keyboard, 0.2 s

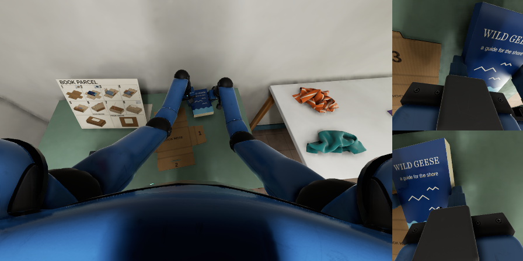R 100 723 604, -21 92 33, 96 13 26, 0. L -43 725 574, 13 99 3, 97 -13 22, 0. Base. Camera 778, 0 89 46, 100 0 0

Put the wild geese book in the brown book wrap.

R> a18 f1 s13 q8 L> a13 f1 s31 q8
